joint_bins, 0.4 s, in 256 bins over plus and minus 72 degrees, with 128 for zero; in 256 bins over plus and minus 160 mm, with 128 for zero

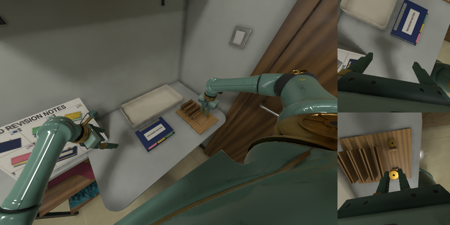R joints 64 71 -89 84 102 -73 113, 404 -491 114, -1 -1 -100, -97 -22 1, 24. L joints 37 21 -38 98 83 -107 5, 478 80 186, 15 -41 -90, -95 -30 -2, 110. Torso joints 409. Base. Head -31 50. Camera 109 -40 681, 55 -33 -77, -51 -86 0

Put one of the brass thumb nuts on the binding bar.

134 118 126 135 124 121 120 0 128 128 128 128 128 128 128 255 128 128 128 128 128 128
